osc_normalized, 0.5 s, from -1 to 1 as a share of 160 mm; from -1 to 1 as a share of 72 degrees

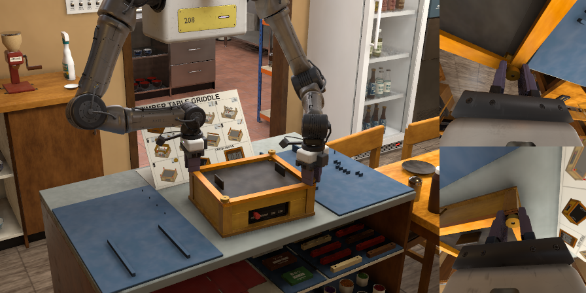R 161 -104 129, 0 0 -100, -98 18 0, 24. L 432 166 129, 0 1 -100, -20 98 0, 25. Base. Camera 1552 -826 846, -79 47 -38, 51 86 0

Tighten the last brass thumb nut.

[-0.001, -0.001, -0.001, 0.003, 0.003, -0.758, 1.00, 0.003, 0.001, -0.001, 0.002, 0.001, -0.830, 1.00, 0.000, 0.000, 0.000]
